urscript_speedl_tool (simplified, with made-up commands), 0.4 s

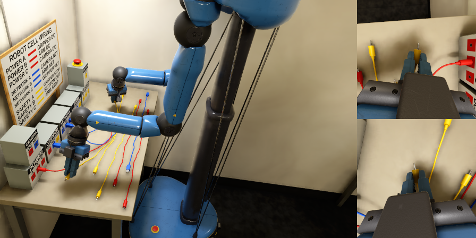R -237 833 1270, -19 91 36, 89 0 46, 12. L -292 812 699, -13 91 -39, -95 -1 31, 12. Base. Camera 1711, 9 58 81, 99 -15 0

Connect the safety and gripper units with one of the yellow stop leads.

right: speedl(in_tool([0.023, -0.041, -0.036, 0.21, 0.00, -0.49]), a=5)
right: rq_move(255)
left: speedl(in_tool([-0.047, 0.081, -0.065, -0.27, 0.00, 0.61]), a=5)
left: rq_move(255)
set_base([-0.001, 0.000, -0.001])
